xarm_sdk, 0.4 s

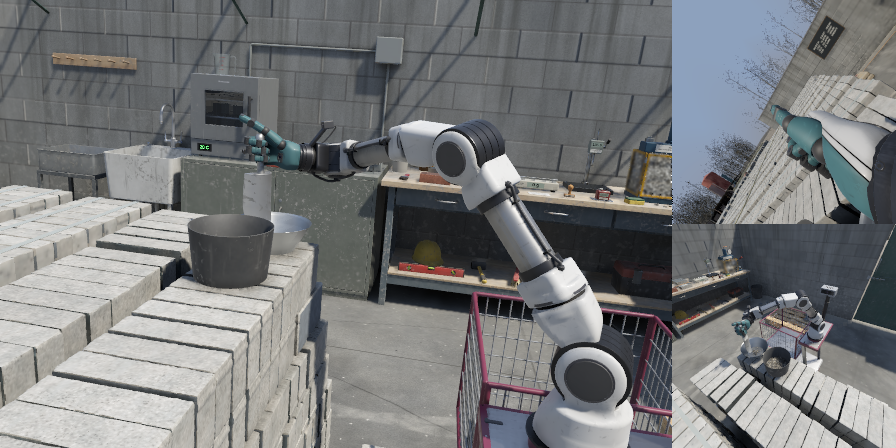R 94 -803 1335, 95 -30 10, -31 -95 2, 0, tips 70 93 80, 22 41 62, 6 39 53, -12 41 47. Camera 1179 -399 1481, -95 -17 -26, -20 98 7
arm.set_servo_cartesian([94.5, -803.5, 1334.7, 12.9, -84.2, 149.4])
arm.set_gripper_position(0)
arm.move_thumb(69.5, 92.7, 79.5)
arm.move_index(22.1, 41.3, 62.4)
arm.move_middle(5.6, 39.4, 53.4)
arm.move_ring(-12.0, 40.8, 46.9)

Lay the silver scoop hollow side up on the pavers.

arm.set_servo_cartesian([92.7, -807.3, 1311.5, 12.7, -84.4, 149.7])
arm.move_thumb(64.0, 95.9, 79.3)
arm.move_index(22.2, 42.9, 59.5)
arm.move_middle(5.4, 42.6, 53.8)
arm.move_ring(-12.4, 43.0, 46.8)
